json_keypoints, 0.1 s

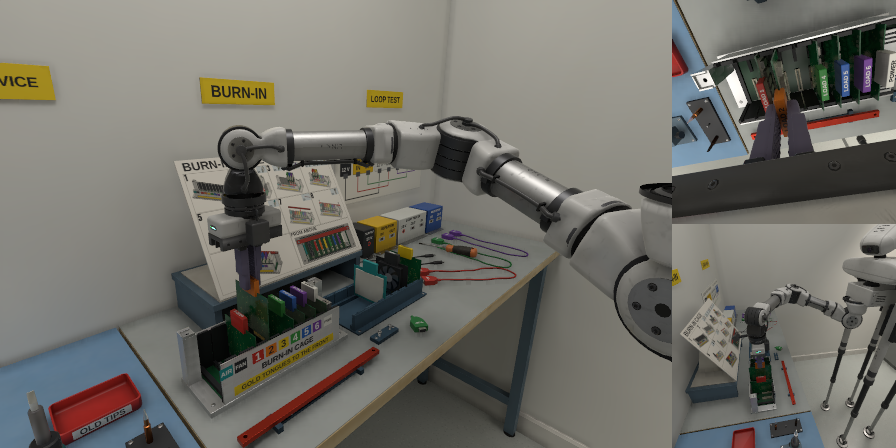R 773 179 1036, 0 0 -100, -2 -100 0, 9. Base. Camera 272 482 1311, 67 -68 -29, -71 -70 1
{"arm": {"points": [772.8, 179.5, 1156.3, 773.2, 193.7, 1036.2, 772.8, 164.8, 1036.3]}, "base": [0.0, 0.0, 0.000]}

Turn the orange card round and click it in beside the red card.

{"arm": {"points": [772.8, 179.5, 1122.3, 773.1, 189.3, 1002.2, 772.8, 169.3, 1002.3]}}
